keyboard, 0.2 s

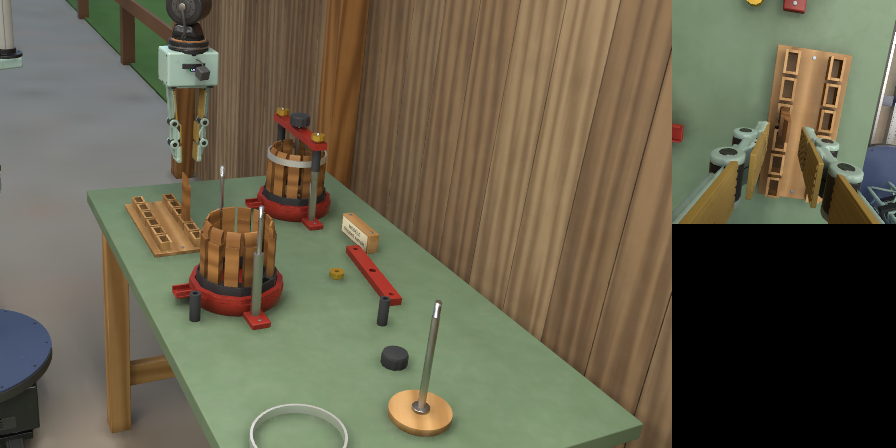R -295 623 1765, 1 100 -2, -89 0 -46, 34. Base. Camera 832, 4 40 91, 100 -9 0

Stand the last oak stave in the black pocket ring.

> a1 f18 w1
